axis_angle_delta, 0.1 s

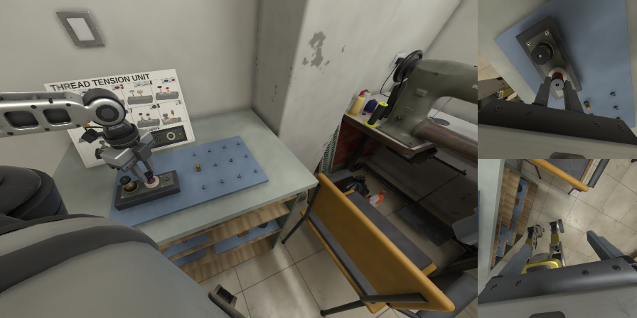R 282 -192 295, 0 0 -100, 0 -100 0, 110. L 238 426 98, 0 0 -100, 98 21 0, 25. Base. Head 30 45. Camera 111 40 460, 61 35 -71, 50 -87 0

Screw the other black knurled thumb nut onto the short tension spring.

right position: 0.0 0.0 0.0
left position: 0.0 0.0 -0.1; rotation: 0.00 0.00 -1.00 30.3; gripper: 1.3
base: 0.0 0.0 0.0
